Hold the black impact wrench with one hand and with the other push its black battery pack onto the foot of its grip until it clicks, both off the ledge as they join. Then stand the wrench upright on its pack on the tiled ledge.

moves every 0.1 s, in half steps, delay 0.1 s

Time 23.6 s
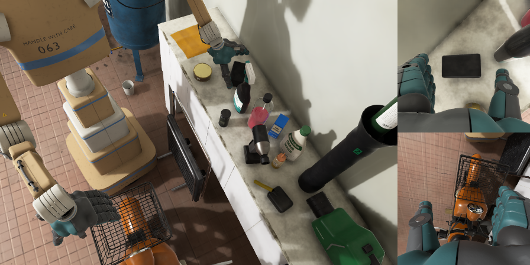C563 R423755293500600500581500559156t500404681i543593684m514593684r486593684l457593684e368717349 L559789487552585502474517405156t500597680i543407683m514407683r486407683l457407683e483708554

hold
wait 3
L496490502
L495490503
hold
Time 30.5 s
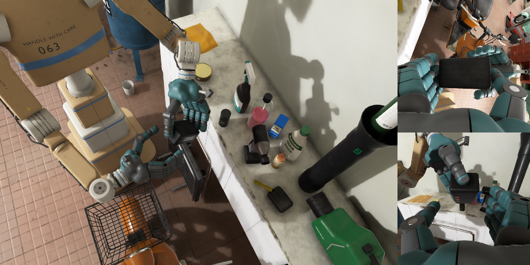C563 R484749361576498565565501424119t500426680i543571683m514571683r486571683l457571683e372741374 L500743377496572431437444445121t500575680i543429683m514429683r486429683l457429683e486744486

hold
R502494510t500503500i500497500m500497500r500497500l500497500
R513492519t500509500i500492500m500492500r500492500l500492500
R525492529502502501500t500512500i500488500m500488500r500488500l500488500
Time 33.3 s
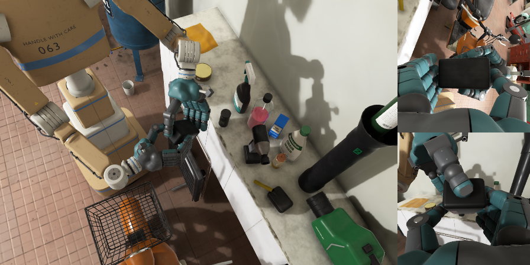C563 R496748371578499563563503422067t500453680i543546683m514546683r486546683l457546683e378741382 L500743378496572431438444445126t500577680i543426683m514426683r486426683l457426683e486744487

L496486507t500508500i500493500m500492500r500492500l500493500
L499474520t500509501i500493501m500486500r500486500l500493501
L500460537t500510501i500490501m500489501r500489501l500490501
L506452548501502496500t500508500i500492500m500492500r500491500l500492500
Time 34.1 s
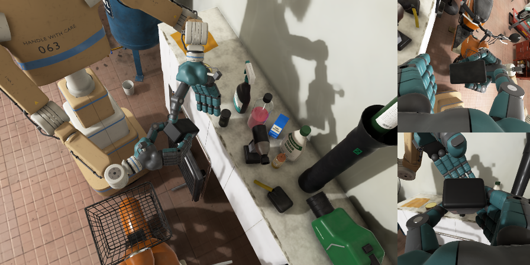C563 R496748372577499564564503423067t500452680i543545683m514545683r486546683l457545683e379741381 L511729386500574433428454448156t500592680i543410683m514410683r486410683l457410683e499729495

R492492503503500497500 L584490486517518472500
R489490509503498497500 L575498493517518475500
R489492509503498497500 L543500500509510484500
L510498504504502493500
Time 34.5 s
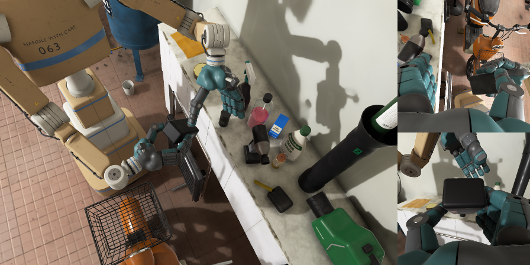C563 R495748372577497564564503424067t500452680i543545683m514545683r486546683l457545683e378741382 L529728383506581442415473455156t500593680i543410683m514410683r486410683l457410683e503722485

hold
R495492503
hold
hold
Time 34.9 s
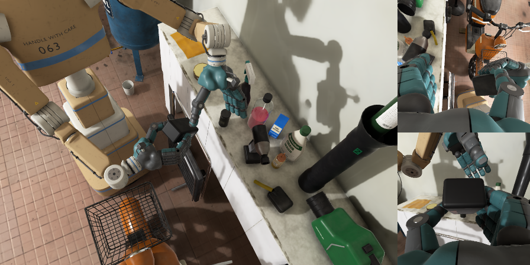C563 R495748373576497564564503424067t500452680i543545683m514545683r486546683l457545683e378742382 L530728383507582443414475454156t500593680i543410683m514410683r486410683l457410683e503722484

R496492502
R492488503 L497498500
R490486505
hold
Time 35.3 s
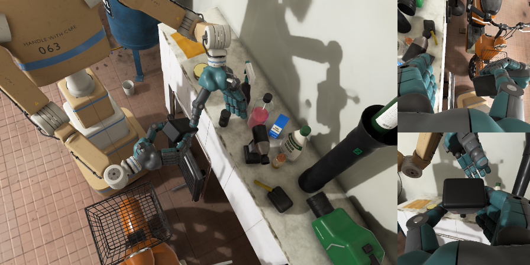C563 R495747372576497564564504424067t500452680i543545683m514545683r486546683l457545683e378742382 L530728383507582443415475454156t500593680i543410683m514410683r486410683l457410683e503722484

hold
hold
R491492508504498495500 L530504499508508491500t500496500i500503500m500503500r500503500l500503500
R483490514507496492500 L561510500517516480500t500491500i500509500m500509500r500509500l500509500
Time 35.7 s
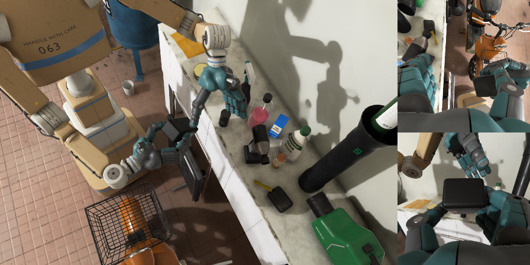C563 R494746373576495565565503424067t500452680i543545683m514545683r486546683l457545683e378742383 L533729383508583444413479456155t500592680i543411684m514411684r486411684l457411684e503721482

R476488519509494489500 L572516502523520477500t500488500i500512500m500512500r500512500l500512500
R472486523513492488500 L574520506525520477500t500488500i500511500m500511500r500511500l500511500
R469486526516492485500 L574524509524516476500t500489500i500511500m500511500r500511500l500511500
R469486529517492483500 L575526512522514474500t500489500i500511500m500511500r500511500l500511500
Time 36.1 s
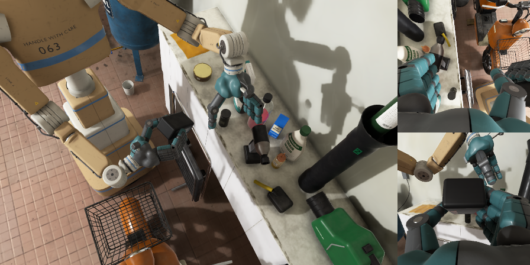C563 R489745377572483567569504428067t500452680i543545683m514545683r486546683l457545683e376745385 L550734384514590458405500468129t500579681i543425684m514425684r486425684l457425684e504717473

R468488531517492483500 L578530515524512473500t500498500i500501500m500501500r500501500l500501500
R469488529517494483500 L580532512523510470500t500490501i500503500m500503500r500503500l500503500
R472488526514494483500 L574538506519508472500t500497500i500503500m500503500r500503500l500503500
R473488525513494485500 L564542500515504476500t500497500
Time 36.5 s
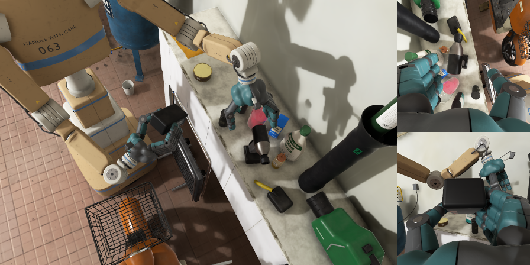C563 R484743383566466567573504431067t500452680i543545683m514545683r486545683l457545683e375747389 L568743387528592471405522479116t500572681i543430684m514430684r486430684l457430684e503716465

R476488521511494488500 L542540494509500484500t500497500i500501500m500501500r500501500l500501500
R479490518509496489500 L519534493t500487500i500505500m500505500r500505500l500505500
R483488514505498491500 L507524495t500501500i500501500m500501500r500501500l500501500
R485492511502498494500 L503514497t500493500i500504500m500504500r500504500l500504500
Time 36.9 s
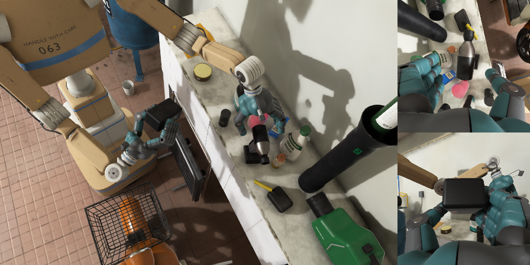C563 R480743386561457566574503433067t500452680i543545683m514545683r486545683l457545683e375749392 L574751385533591475406529480107t500567681i543433684m514433684r486433684l457433684e501717462

R491492508503498497500 L498506499t500504499i500499500m500499500r500499500l500499500
Lt500504499
L496496502
hold
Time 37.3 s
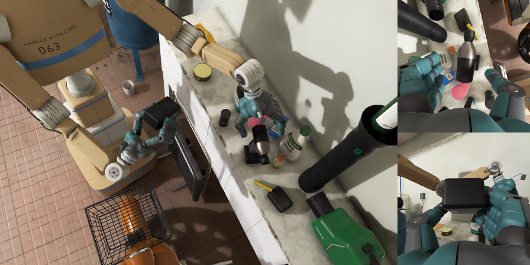C563 R479742387560455566575503434067t500452680i543545683m514545683r486545683l457545683e375749392 L575753385534591475407530480109t500568681i543433684m514433684r486433684l457433684e500717461

hold
Lt500501500
L495494503
R495494503 L495492503
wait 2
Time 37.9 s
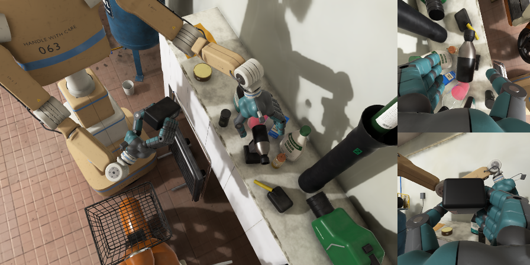C563 R479742387560455566575503434067t500452680i543545683m514545683r486545683l457545683e375749392 L575752385534591475407530480111t500570680i543433684m514433684r486433684l457433684e500717462

hold
L498508499t500495500i500505500m500505500r500505500l500505500
R495492503 L503522497t500489500i500510500m500510500r500510500l500510500
L505540494t500488500i500511500m500511500r500511500l500511500
L511552491t500488500i500511500m500511500r500511500l500511500
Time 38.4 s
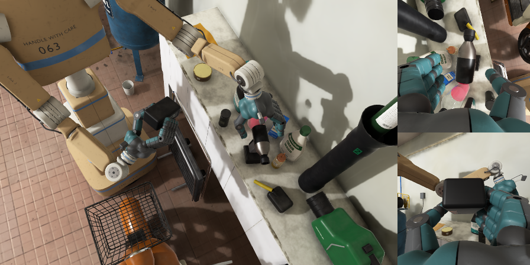C563 R479742387560455566575503434067t500452680i543545683m514545683r486545683l457545683e375749392 L576755385534591475407529480104t500567680i543437684m514437684r486437684l457437684e500718461

L511552491t500488500i500511500m500511500r500511500l500511500
L508542494t500488500i500512500m500512500r500512500l500512500
L504530495t500488500i500512500m500512500r500512500l500512500
L501520498t500488500i500512500m500512500r500512500l500512500
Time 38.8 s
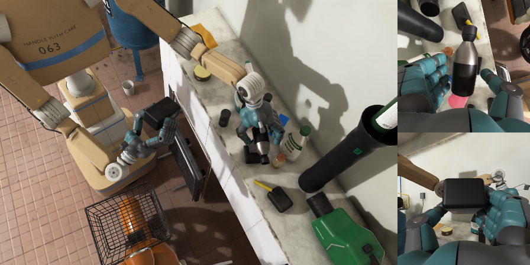C563 R479742387560455566575503434067t500452680i543545683m514545683r486545683l457545683e375749393 L579767382534591475406529480078t500554681i543451684m514451684r486451684l457451684e498719458

L498506499t500488500i500512500m500512500r500512500l500512500
Lt500488500i500513500m500513500r500513500l500513500
Lt500488500i500513500m500513500r500513500l500513500
L495496503t500496500i500508500m500501500r500508500l500508500
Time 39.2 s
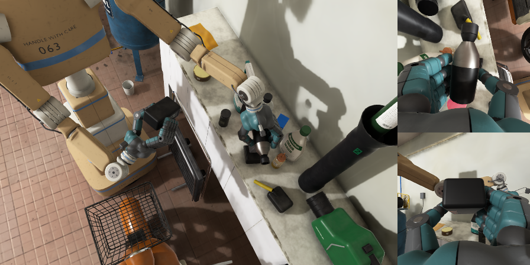C563 R479742387560455566575503434067t500452680i543545683m514545683r486545683l457545683e375749393 L580770382534591475407530480051t500542681i543465684m514465684r486465684l457465684e498719457

Lt500492498i500502499m500502499r500502499l500502499
Lt500482495i500505497m500504497r500504497l500505497
Lt500476493i500508497m500508497r500508497l500508497
Li500509497m500509497r500509497l500509497
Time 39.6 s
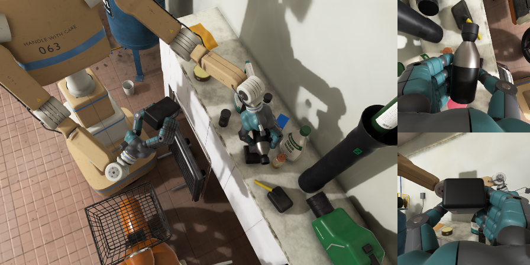C563 R479742387560455566575503434067t500452680i543545683m514545683r486545683l457545683e375749393 L580770382534591475407530480047t500540681i543467684m514467684r486467684l457467684e498719457

Lt500477494i500510498m500511498r500511498l500511498
hold
hold
hold
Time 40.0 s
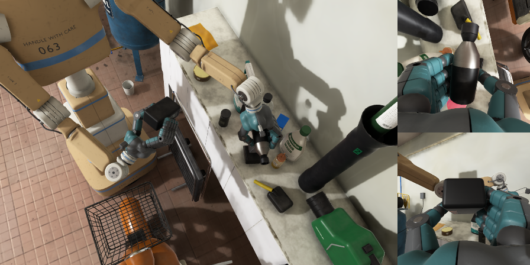C563 R479742387560455566575503434067t500452680i543545683m514545683r486545683l457545683e375749393 L580770382534591475407530480045t500539680i543468684m514468684r486468684l457468684e498719457

L496494505
hold
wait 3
L499480504
L496464505
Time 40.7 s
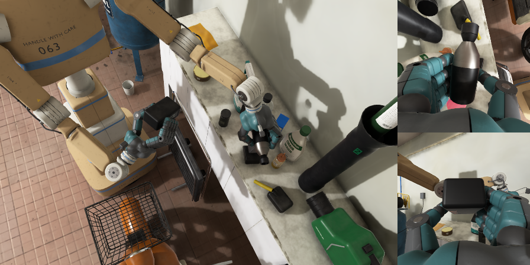C563 R479742387560455566575503434067t500452680i543545683m514545683r486545683l457545683e375749393 L579770382534591475407529480046t500539680i543468684m514468684r486468684l457468684e498719457

L490436502499500502500
L477410502495504503500
L455392509492510506500
L437392514489516509500
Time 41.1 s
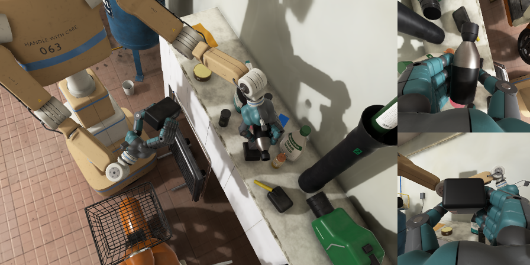C563 R479743387560455566575503434067t500452680i543545683m514545683r486545683l457545683e374749393 L577759382532591473406527481046t500540680i543468684m514468684r486468684l457468684e499717459

L430396516489520509500
L430404519489522509500
L431406522488524508500
L429406523488526508500
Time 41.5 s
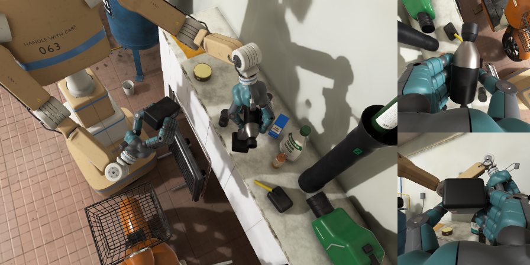C563 R479742387560455566575503434067t500452680i543545683m514545683r486545683l457545683e374749393 L561737386521589460402521495046t500540680i543468684m514468684r486468684l457468684e505716472

L428406525489526506500
L428406525488526505500
L428406522486524504500
L428406522487522502500
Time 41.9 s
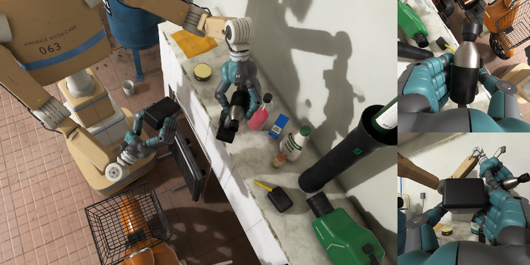C563 R479742387560455566575503434067t500452680i543545683m514545683r486545683l457545683e374749393 L548722390511587451402519510046t500540680i543468684m514468684r486468684l457468684e508712481

L426406521487522502500
L425408519487522502500
L423410518486520504500
L420414518486518504500
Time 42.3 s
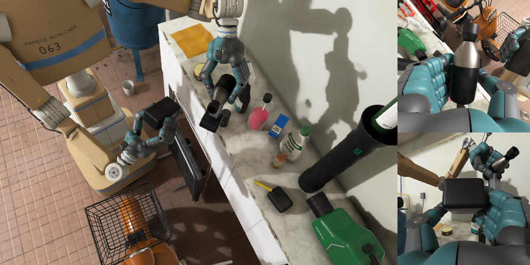C563 R479742387560455566575503434067t500452680i543545683m514545683r486545683l457545683e374749392 L532704393503582443405520523046t500540680i543468684m514468684r486468684l457468684e512703491

L415420519487518502500
L408428521490518502500
L404442522493518502500
L404454522497518500500
